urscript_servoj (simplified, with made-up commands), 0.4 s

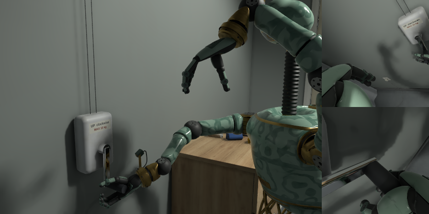R joints 88 11 64 62 8 32 91, 641 -37 1021, 87 40 29, 37 -12 -92, 22, tips 24 35 100, 20 67 88, 4 71 94. L joints 154 22 78 59 112 102 -143, 387 125 1327, 0 0 -100, -100 -1 0, 81, tips 13 10 103, 18 -89 104, 3 -89 105. Torso joints 723. Camera 595 645 1367, -19 -97 -15, -98 19 0
right: servoj([1.5323, 0.1949, 1.1172, 1.0840, 0.1310, 0.5620, 1.5810])
right: rq_move(186)
right: set_thumb([0.024, 0.035, 0.100])
right: set_index([0.020, 0.067, 0.088])
right: set_middle([0.004, 0.071, 0.094])
left: servoj([2.6858, 0.3808, 1.3621, 1.0243, 1.9562, 1.7727, -2.4963])
left: rq_move(0)
left: set_thumb([0.013, 0.010, 0.103])
left: set_index([0.018, -0.089, 0.104])
left: set_middle([0.003, -0.089, 0.105])
set_torso([0.723])

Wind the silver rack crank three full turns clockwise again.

right: servoj([1.5591, 0.1907, 1.1098, 1.0910, 0.1957, 0.5752, 1.5579])
right: rq_move(255)
right: set_thumb([0.027, 0.068, 0.081])
right: set_index([0.019, 0.068, 0.088])
right: set_middle([0.004, 0.070, 0.094])
left: servoj([2.6984, 0.3789, 1.3695, 1.0502, 1.9646, 1.7746, -2.4723])
set_torso([0.724])
